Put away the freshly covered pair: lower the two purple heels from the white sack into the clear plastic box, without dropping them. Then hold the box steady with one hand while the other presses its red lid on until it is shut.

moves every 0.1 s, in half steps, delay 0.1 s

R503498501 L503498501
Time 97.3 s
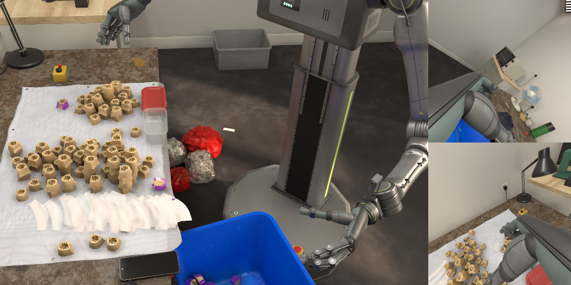C540 R422703626478572435424530558114t518487647i525624648m505625649r485625645l467623622e459649729 L564734444400508502501491600114t518513647i525376648m505376649r485375645l467377622e669727536

R503502501 L503504501
R503516501e502524499 L503518501e497518499
R503536501e502546499 L503538501e497536499
R503552501e504566498 L503554501e497552499
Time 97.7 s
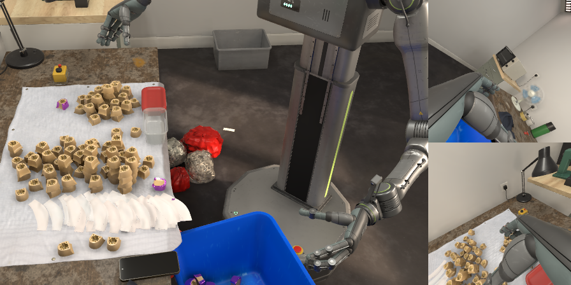C540 R422705626479573435424530558114t518487647i525624648m505625649r485625645l467623622e459650729 L564736444400508502501491600114t518513647i525376648m505376649r485375645l467377622e669728536

R503558501e506576499 L502560499e496554500
R503552501e504566498 L502554499e496552500
R503544501e499548498 L502544499e499550498
R503528501e490520498 L503530501e503544496
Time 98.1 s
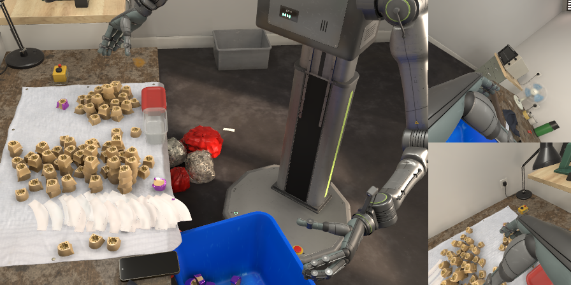C540 R422714626479572435424530558114t518487647i525624648m505625649r485625645l467623622e460662729 L564745443400508502501491600114t518513647i525376648m505376649r485375645l467377622e669737536

hold
R503502501
hold
hold
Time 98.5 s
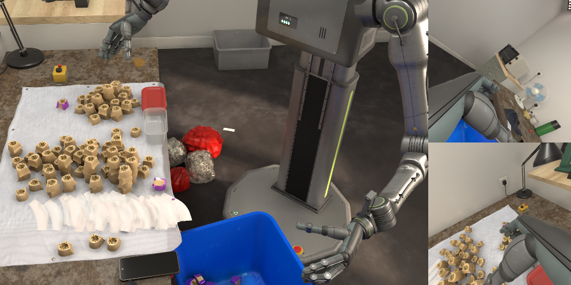C540 R422718626478572435424530558114t518487647i525624648m505625649r485625645l467623622e459663729 L564749443400508502501491600114t518513647i525376648m505376649r485375645l467377622e669742536

hold
hold
Rm500499500
Ri498500500m500482499r500490501l500498501
Ri495500500m500452485r500456495l502476508
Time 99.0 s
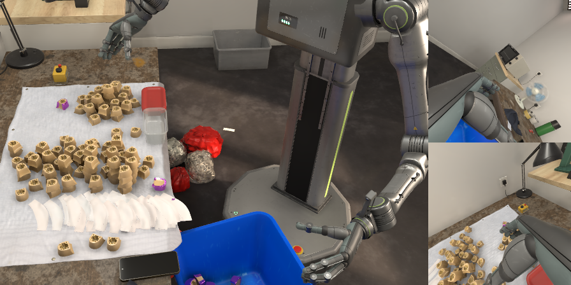C540 R422718626479573435424530558114t518487647i525624648m505625649r485625645l467623622e459664729 L564749444400508502501491600114t518513647i525376648m505376649r485375645l467377622e669742536

Ri494500499m502436458r502427464l506440497
Ri495500499m503449444r503438440l509427465
Rm503476457r502469446l506452443
Rr501494472l503484456
